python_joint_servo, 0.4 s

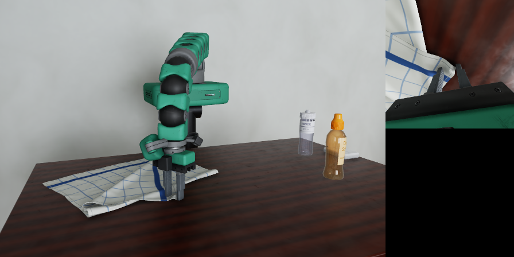R joints 5 32 11 3 2 24 27, 712 -264 13, 0 0 -100, 82 58 0, 30. Torso joints 371. Camera 1467 -467 347, -93 32 -20, 33 95 -1
arm.servo_j([0.088, 0.561, 0.192, 0.051, 0.040, 0.421, 0.476])
arm.gripper.move(0.030)
torso.move(0.371)

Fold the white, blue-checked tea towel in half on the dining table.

arm.servo_j([0.090, 0.556, 0.197, 0.061, 0.036, 0.413, 0.463])
arm.gripper.move(0.010)
